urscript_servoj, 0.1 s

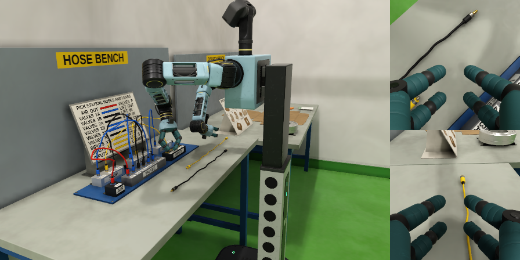R joints 80 8 -138 94 81 -109 -81, 325 -255 91, -2 -92 -39, -100 2 0, 20, tips 19 -18 131, 19 18 131, -19 18 131, -19 -18 131. L joints 98 41 -126 113 95 -84 -67, 335 227 138, -31 32 -90, 71 70 0, 20, tips 19 18 131, 19 -18 131, -19 -18 130, -19 18 131. Torso joints 839. Base. Camera -351 1401 574, 42 -87 -25, -90 -43 -2
servoj([1.3909, 0.1344, -2.4119, 1.6492, 1.4108, -1.9031, -1.4207]) # right
rq_move(209) # right
set_thumb([0.019, -0.018, 0.131]) # right
set_index([0.019, 0.018, 0.131]) # right
set_middle([-0.019, 0.018, 0.131]) # right
set_ring([-0.019, -0.018, 0.131]) # right
servoj([1.7158, 0.7097, -2.1931, 1.9739, 1.6586, -1.4600, -1.1630]) # left
rq_move(210) # left
set_thumb([0.019, 0.018, 0.131]) # left
set_index([0.019, -0.018, 0.131]) # left
set_middle([-0.019, -0.018, 0.130]) # left
set_ring([-0.019, 0.018, 0.131]) # left
set_torso([0.839])
set_base([0.000, 0.000, 0.0000])

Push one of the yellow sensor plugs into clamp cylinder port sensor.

servoj([1.3837, 0.1320, -2.4142, 1.6401, 1.4069, -1.8990, -1.4225]) # right
set_ring([-0.019, -0.019, 0.131]) # right
servoj([1.6643, 0.5538, -2.2384, 1.8996, 1.6277, -1.5727, -1.2942]) # left
set_middle([-0.019, -0.018, 0.131]) # left
